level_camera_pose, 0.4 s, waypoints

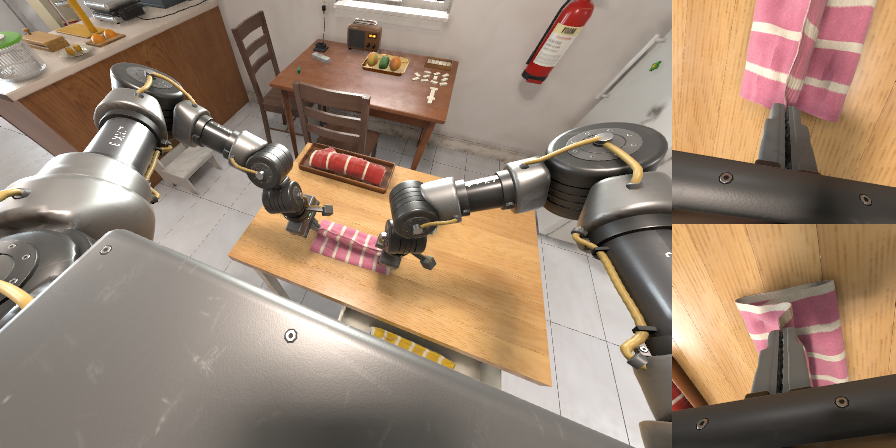R 154 604 287, 6 96 29, -36 29 -89, 2. L -63 600 371, 28 94 20, -33 29 -90, 2. Base. Camera 1520, 0 84 54, 100 0 0
R539651322506596529464529411002 L484650343528594520467529410002 B500500500

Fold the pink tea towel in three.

R537658316509594532465533412000 L482658337527593525468533411005
